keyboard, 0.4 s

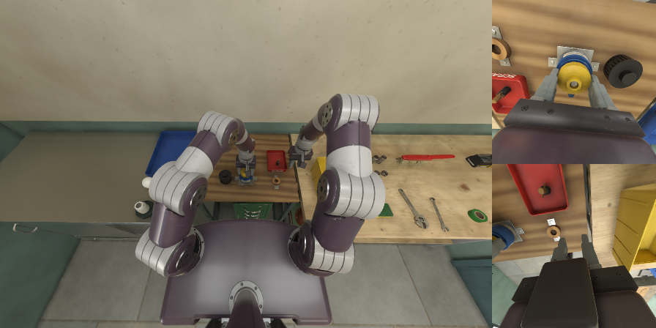R 242 690 437, -1 100 0, 100 1 1, 30. L -1 754 435, -1 100 0, -100 -1 8, 57. Base. Head 0 57. Camera 834, 0 84 54, 100 0 0

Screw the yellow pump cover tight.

L> e45 l1 x10
